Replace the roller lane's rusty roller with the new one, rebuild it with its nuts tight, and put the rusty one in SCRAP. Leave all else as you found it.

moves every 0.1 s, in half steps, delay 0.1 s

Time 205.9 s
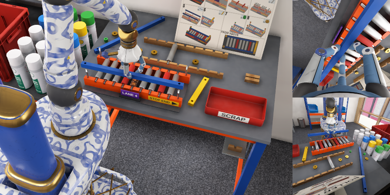C548 R482733487500600500529500596027t500490648i521517649m479517648e441613444

R503468561500466500500t500510494i498490497m502490498
R505478579501458502500t500515491i497485495m504486496
R506488588501456502500t500520487i496480492m505482494
R505496593500454500500t500527482i495477491m506478492
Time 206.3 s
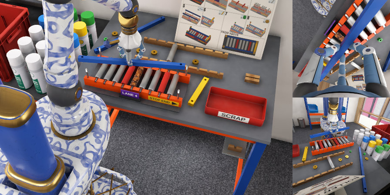C548 R482725499500600500505500600028t500488648i521517648m479516648e441614448

R505498593500454500500t500532477i494475490m506475491
R504500592503454501500t500537473i492473490m507473490
R504500592503454501500
R505498593502454499500
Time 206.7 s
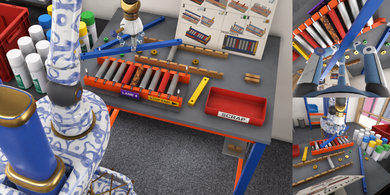C548 R483724516500600499476501597026t500487648i522514646m480515647e445619462

R505498593502456499500e514534560
R505500593503464501500t500515494i497495501m501494500e514538560
R506500598503472501500t500521490i495493501m501490499
R507500604502484499500t500528486i493490500m501487499
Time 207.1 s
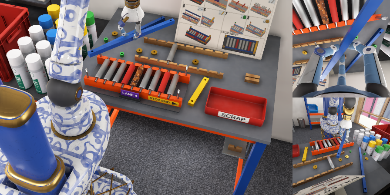C548 R484724539500600499443501582027t500487648i522515647m480515647e449626475

R506500609502494499500t500533480i492484497m503482497
R504504599t500535475i493477493m505477494
R506508583t500536471i495471490m508472490
R504520567
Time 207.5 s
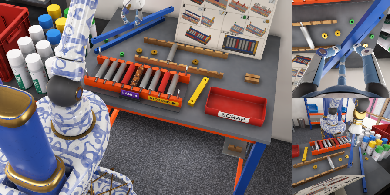C548 R484725561500600499437501578027t500492648i519521650m477517649e453639490

R505532557
R504548548t500507495i501484496m505490496
R503560537t500510492i501477492m507485493
R501572526t500514489i501475492m508481491
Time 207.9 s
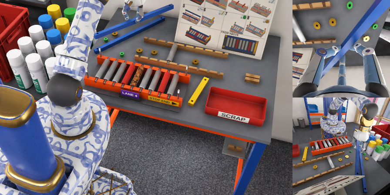C548 R485732574500600499437501578027t500490647i520519648m478517648e455653500

R502578518t500523484i498474490m507478491
R501574509t500533478i494477491m505476491
R501560502t500537477i490480493m504474493
R499532498
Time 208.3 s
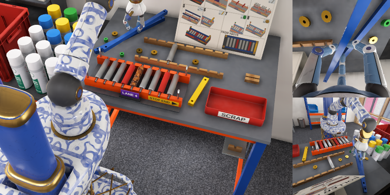C548 R485748578500600499437500578027t500484648i524509645m482514645e457664505

hold
hold
hold
hold
